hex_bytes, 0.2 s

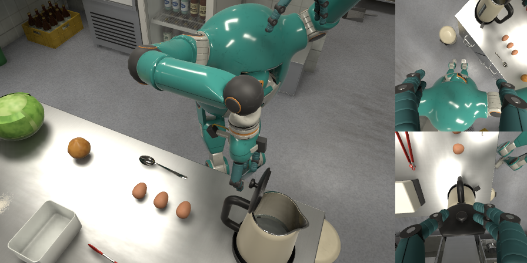R 116 611 424, 12 99 -5, 43 -1 90, 44, tips 0 -31 146, 12 30 147, -12 30 147. L 257 414 760, 0 100 0, -94 0 -34, 126, tips 0 75 145, 12 -74 147, -12 -74 147. Camera 1745, 1 74 67, 100 -1 0

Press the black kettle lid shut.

7467FE88B805821805A65800800800800800800800800800800800800800800800000800800800800800800800800800
